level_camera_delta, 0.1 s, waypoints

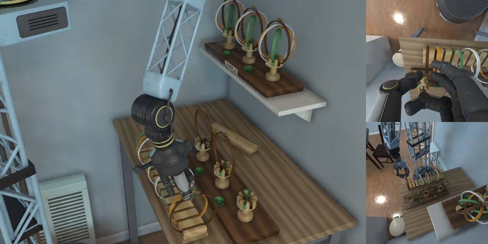R -5 748 875, 25 96 9, -37 1 93, 16, tips 0 -21 176, 30 18 178, 0 18 178, -30 -25 119. Base. Camera 949, 0 51 86, 100 0 0

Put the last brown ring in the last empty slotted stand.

R504509502500499500501t500500500i500500500m500500500r500500500
